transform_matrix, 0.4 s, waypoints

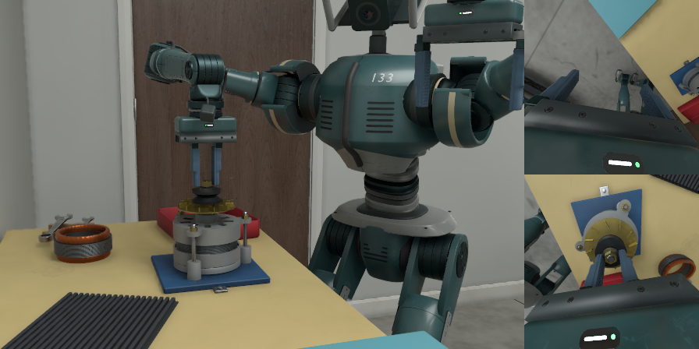R 420 -155 187, 1 0 -100, 87 -50 1, 27. L 455 352 356, 0 0 -100, 0 -100 0, 110. Base. Camera 1206 612 381, -77 -61 -17, -62 78 1
right matrix: 0.496 0.868 0.010 0.420 0.869 -0.496 0.000 -0.155 0.005 0.009 -1.000 0.187; gripper: 0.027
left matrix: 1.000 0.001 0.000 0.455 0.001 -1.000 -0.001 0.352 0.000 0.001 -1.000 0.356; gripper: 0.110
base: 0.000 0.000 0.000

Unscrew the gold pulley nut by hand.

right matrix: 0.985 0.175 0.006 0.420 0.175 -0.985 0.002 -0.155 0.006 -0.001 -1.000 0.187
left matrix: 1.000 0.001 0.000 0.455 0.001 -1.000 0.000 0.352 0.000 0.000 -1.000 0.356
